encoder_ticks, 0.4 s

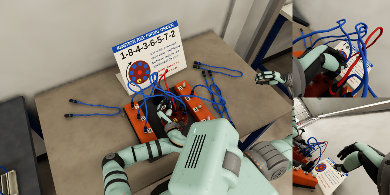R joints -10 78 13 61 -36 112 42, 358 -550 235, 51 71 -48, 24 42 87, 22, tips 12 22 104, 20 57 105, 5 57 105. L joints 64 11 -80 101 1 -114 -142, 476 -128 189, 70 -71 5, -71 -70 -1, 4, tips 14 -32 104, 20 -49 105, 5 -47 105. Torso joints 248. Base. Camera 4 189 1052, 52 -23 -83, -44 -90 -3
1929,2940,2191,2740,1638,3327,2521,22,12,22,104,20,57,105,5,57,105,2775,2172,1132,3196,2054,756,436,4,14,-32,104,20,-49,105,5,-47,105,248,0,0,2048

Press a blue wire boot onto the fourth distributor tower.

1932,2940,2189,2739,1637,3327,2521,22,12,22,104,20,57,105,5,57,105,2769,2165,1113,3174,2030,761,456,0,14,-49,97,18,-39,101,5,-39,101,248,0,0,2048
